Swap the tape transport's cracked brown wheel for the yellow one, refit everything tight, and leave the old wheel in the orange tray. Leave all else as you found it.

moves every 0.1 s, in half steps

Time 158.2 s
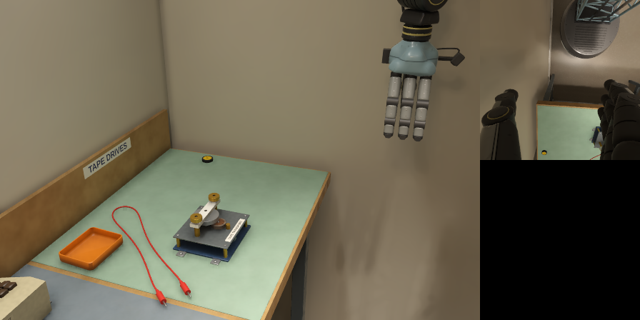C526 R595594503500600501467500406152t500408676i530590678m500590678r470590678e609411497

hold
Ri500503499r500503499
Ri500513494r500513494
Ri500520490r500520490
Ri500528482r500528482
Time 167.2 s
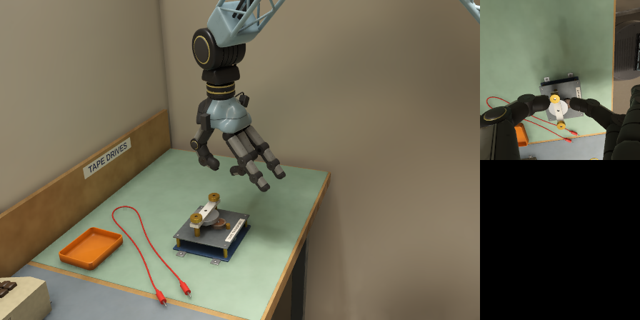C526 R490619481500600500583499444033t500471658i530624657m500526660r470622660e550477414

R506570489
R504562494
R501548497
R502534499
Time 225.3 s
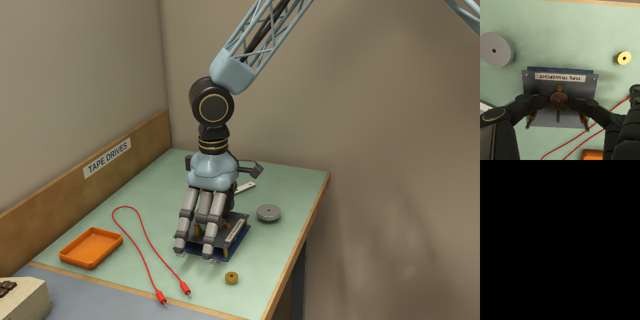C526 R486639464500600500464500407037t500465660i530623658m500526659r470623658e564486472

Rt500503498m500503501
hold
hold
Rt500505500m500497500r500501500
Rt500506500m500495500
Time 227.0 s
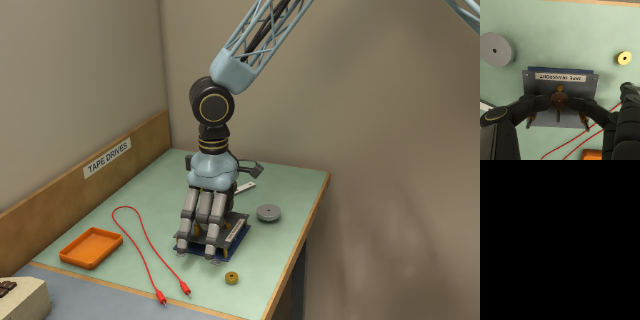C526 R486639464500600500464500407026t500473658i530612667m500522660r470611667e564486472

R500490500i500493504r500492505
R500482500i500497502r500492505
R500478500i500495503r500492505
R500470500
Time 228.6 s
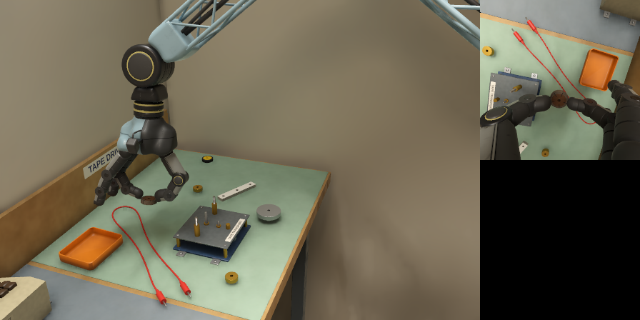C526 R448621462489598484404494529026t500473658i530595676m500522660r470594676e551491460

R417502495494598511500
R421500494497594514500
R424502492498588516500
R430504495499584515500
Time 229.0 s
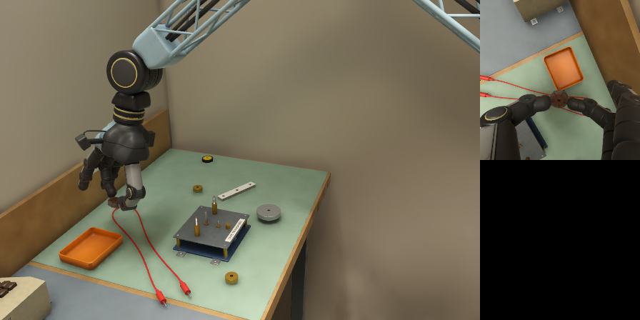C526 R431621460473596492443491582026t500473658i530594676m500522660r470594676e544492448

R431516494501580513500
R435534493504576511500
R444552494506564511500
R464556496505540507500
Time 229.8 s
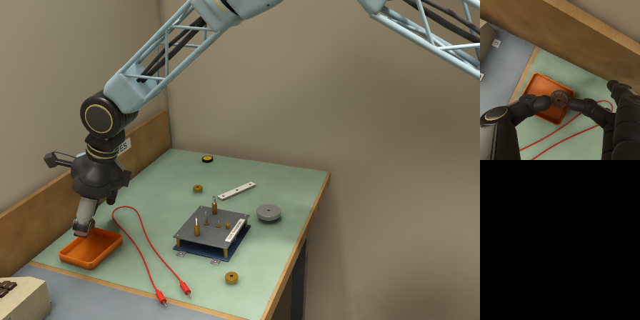C526 R416634459465593511500488599026t500473658i530594676m500522660r470594676e531503427

R500500500
hold
hold
hold
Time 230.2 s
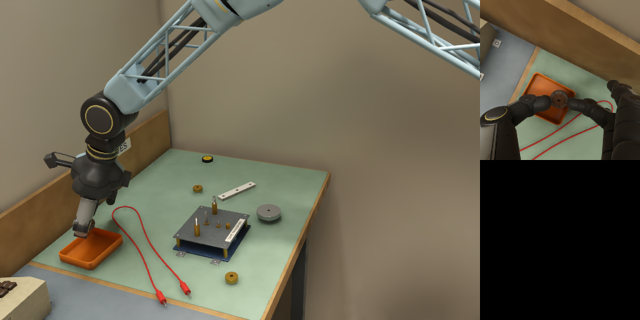C526 R416634459465593511500488599026t500473658i530594676m500522660r470594676e531503426

R506516498504500499500
R511532494508500499500
R514548491508500499500
R511550494506500500500
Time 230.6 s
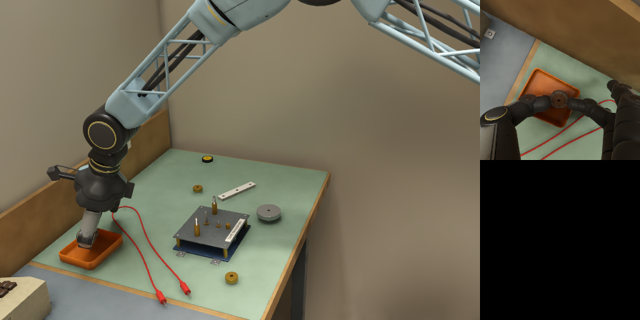C526 R418640458466593515500484599026t500473658i530594676m500522660r470594676e529505423

R508542499504500500500
R502530499
R502514499
hold
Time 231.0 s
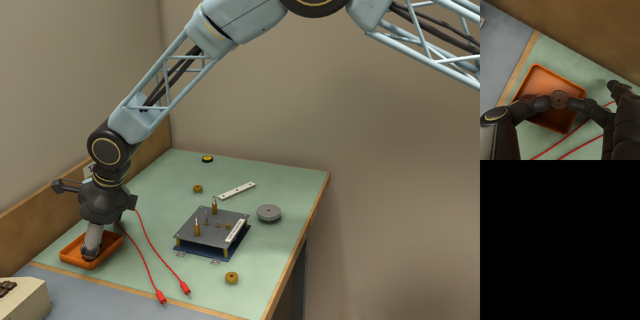C526 R419646458466592517500482598026t500473658i530594676m500522660r470594676e527508421

hold
R500500500
hold
Rt500504498m500495498
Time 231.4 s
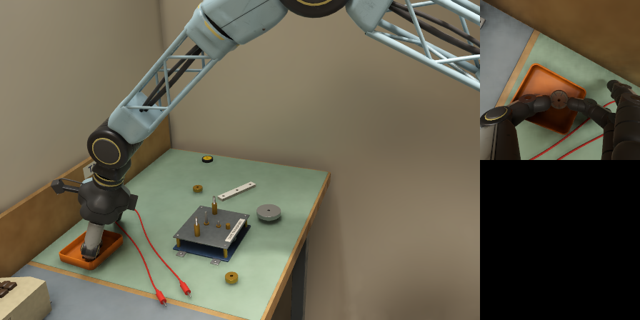C526 R419646458466592517500482598026t500473658i530594676m500522660r470594676e527508421

Rt500500501m500499500
Rt500499500m500501500
hold
Rt500498500m500502500
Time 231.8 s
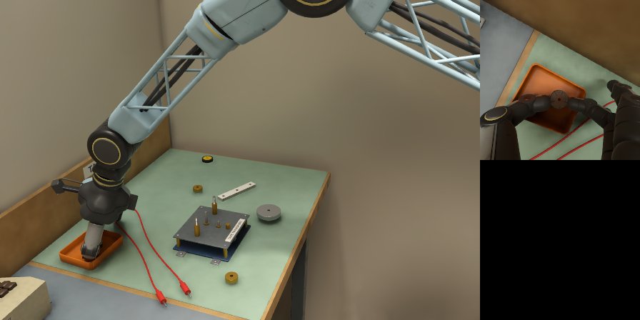C526 R419646458466592517500482598027t500472658i530594676m500523660r470594676e527508421

R500500500500498500500t500496500i500511494m500505500r500511494
R500492500i500520489m500506500r500517491
R500476500500500500500i500520489r500517491
R501448502i500515490r500516490
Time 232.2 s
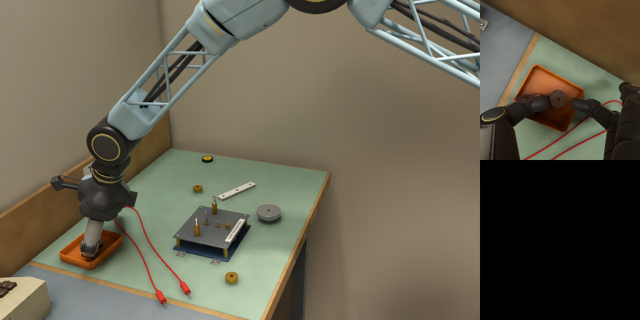C526 R418643458466592517499482598036t500469658i530613666m500528660r470611668e528507421

R504422505i500512491r500514489
R516406524499496496500i500509492r500511491
R536406550499488492500i500507494r500508494
R554428580498480490500
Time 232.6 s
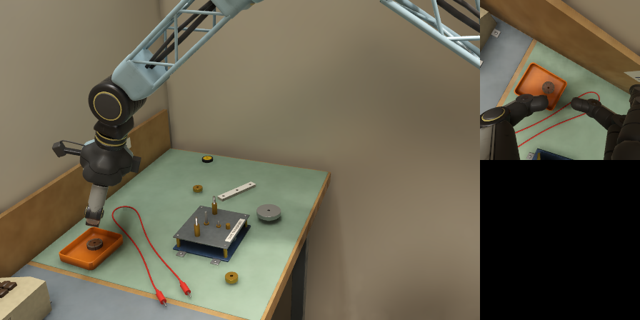C526 R423625465467593515494482598037t500468658i530623658m500529660r470624657e535497424

R567456598497476486500
R575482606496474484500
R576494610498474484500r500502498
R576498610499472485500r500502498
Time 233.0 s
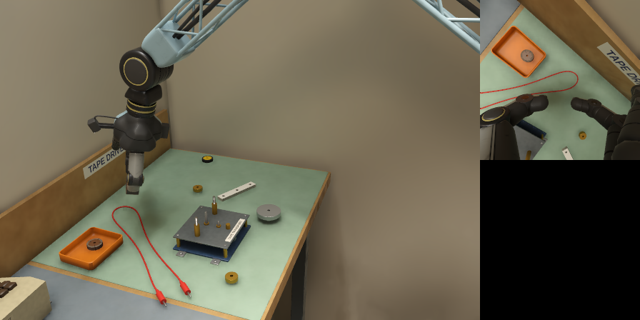C526 R438621485475596509475484595037t500468658i530624657m500529660r470623659e543490442

R575500608499472485500
R575500608501474485500
R575500608503474484500r500503497
R573500607502472484500
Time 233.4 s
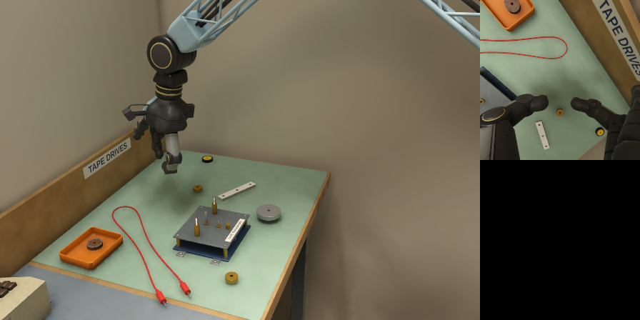C526 R453621507483598506455487588037t500468658i530624657m500529660r470622659e550490458

R569500613504468483500
R559502617506466483500
R547500619507462480500e511538562
R538500622511458479500
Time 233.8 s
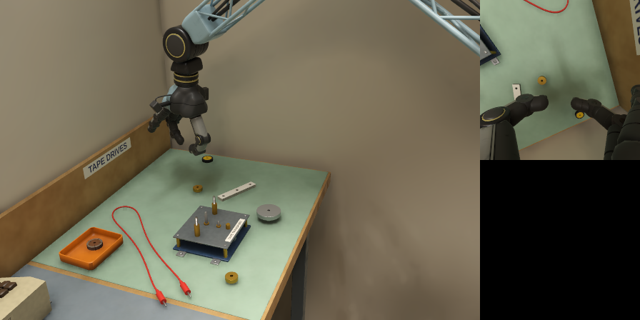C526 R465621531494600507433490574037t500468658i530624657m500529660r470622659e554495470

R533502626513454478500
R526508625516452481500
R523518622519450482500
R520540610518456485500
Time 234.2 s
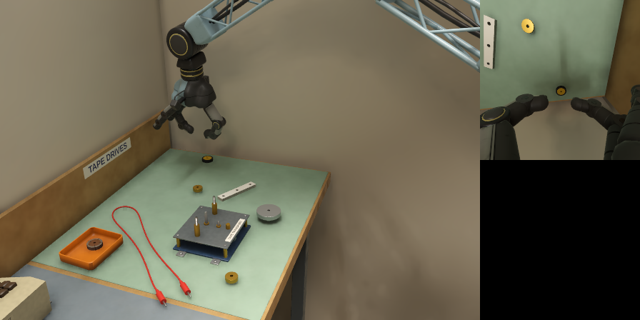C526 R470624556503598518411494546037t500468658i530624657m500529660r470622659e553506481

R515570584517466487500
R510582554512478493500
R503574525
R500546506504496500500
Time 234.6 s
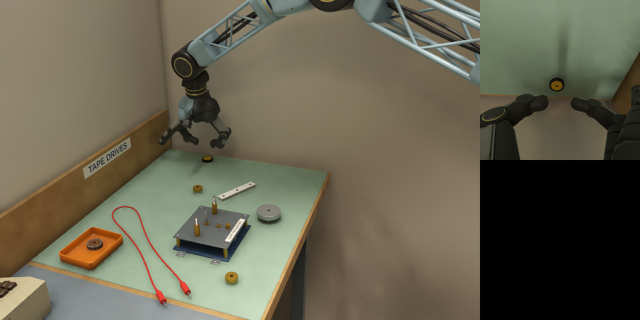C526 R472638566505597524406496534037t500468658i530624657m500529660r470622659e550518486

R499524498
hold
hold
hold
hold
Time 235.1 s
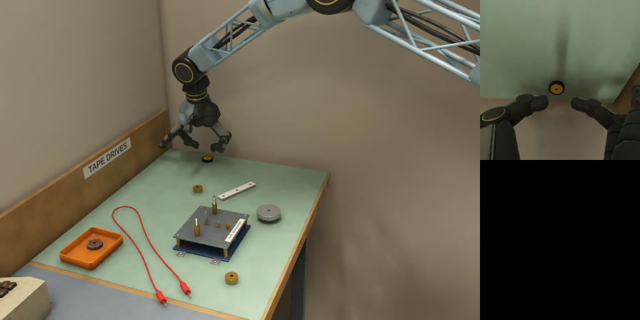C526 R472640566504597525406496533037t500468658i530624657m500529660r470622659e549519486

R504518499
R507534497
R507544497
R504536499
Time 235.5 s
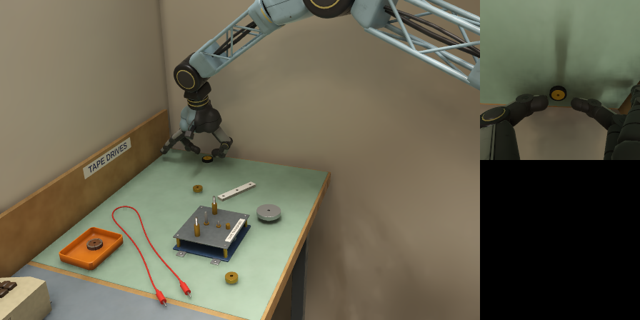C526 R473645566504597525406496533037t500468658i530624657m500529660r470622659e549521486

R502522499
hold
R500500500
hold
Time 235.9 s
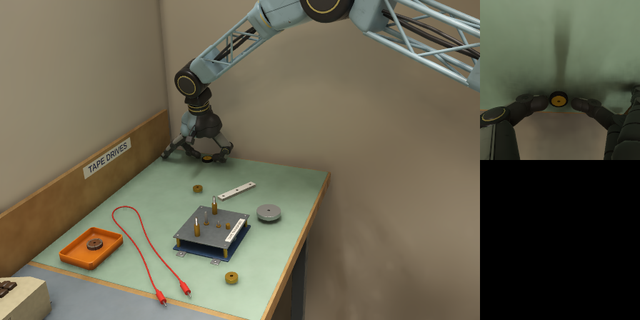C526 R473648566504597525406496533037t500468658i530624657m500529660r470622659e548523487

hold
Rt500504500m500497500r500502498
Rt500506500m500495500
hold
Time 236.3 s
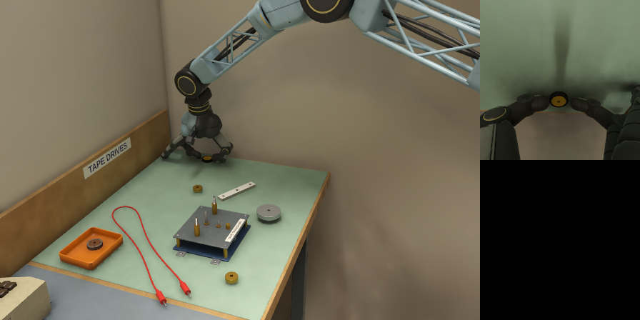C526 R473648566504597525406496533033t500471658i530624657m500527660r470622660e548523487

Rt500504500m500495500r500503497
Rt500503500m500495500
Rt500499499m500498499
Rt500501498i500496503m500496498r500501499
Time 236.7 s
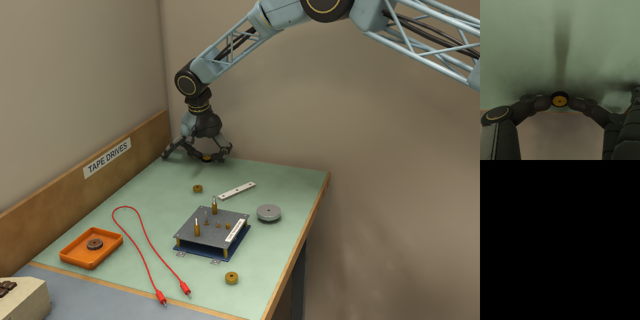C526 R473648566504597525406496533027t500473658i530624657m500523660r470621660e548523487

Ri500495504r500499501
Rt500503499i500495505m500495499r500498501
Ri500496504m500495499r500498501
Rt500504499i500493505m500494498r500498502
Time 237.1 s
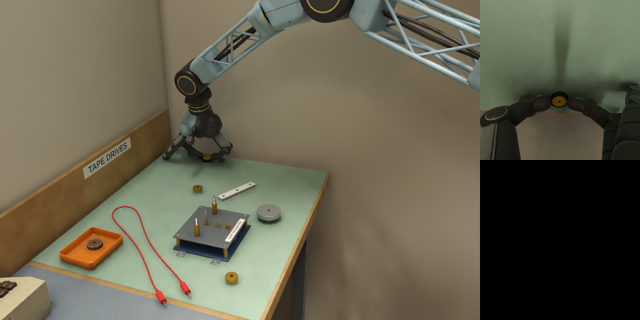C526 R473648566504597525406496533026t500473658i530619662m500522660r470618663e548523487

R500490500m500493497r500493505
R500470500t500505498i500493505m500492497r500492506
R501438497498498501500t500506498i500492505
R502406493498496501500i500492505m500491496r500493505
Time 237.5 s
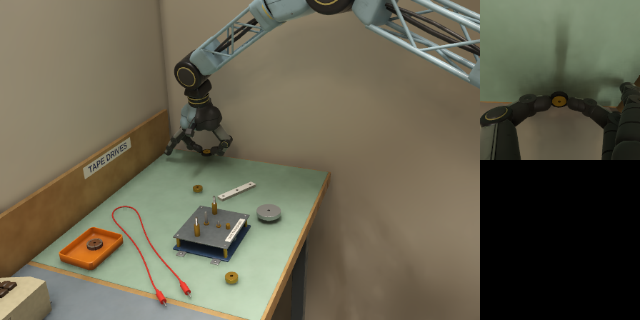C526 R473640565504597525405495532026t500473658i530610668m500522660r470611668e549519486

R503394473500488500500t500507497i500492505m500490495r500494504
R507402440499474498500t500507497i500492505m500488495r500494504e539402468
R512428408499462498500i500492504e545396461
R517456388500452500500i500491504r500497502
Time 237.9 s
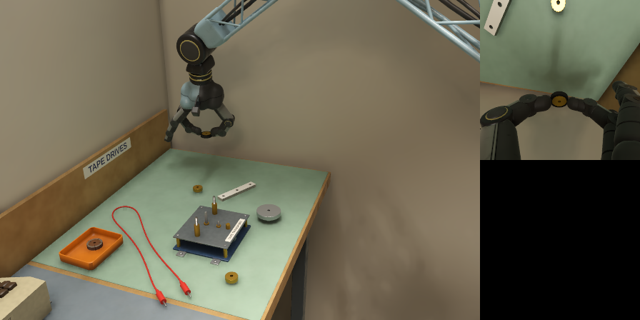C526 R475622552499597525401495513026t500473658i530601673m500522660r470604672e557501480

R516482374498446501500
R515494366497444499500i500496502
R518498367497444499500
R519500369497442499500
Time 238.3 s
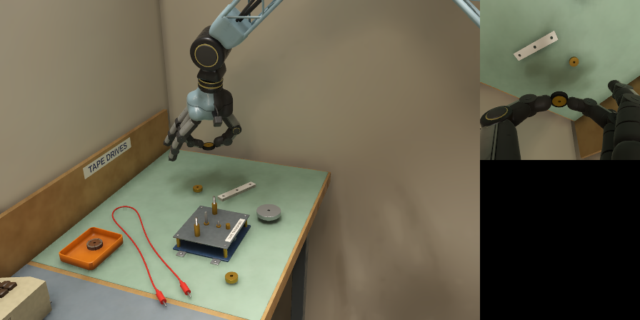C526 R478621526489597523404495474026t500473658i530596675m500522661r470603673e565484471

R519500369497442499500
R517498370497444499500
R516498368498444501500
R517498370498444501500
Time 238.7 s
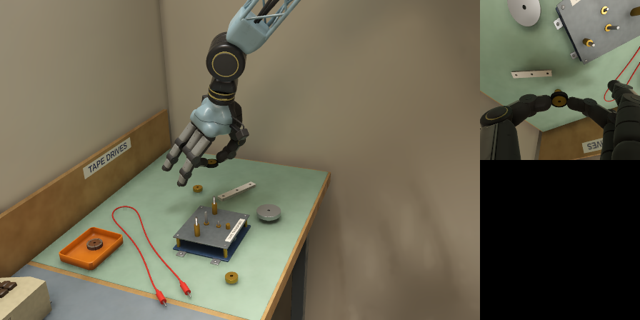C526 R482621499481597517421496439026t500473658i530595676m500522661r470603673e573474465

R517500371497442499500
R517500371497442499500
R516506374498446501500
R515520381498450501500
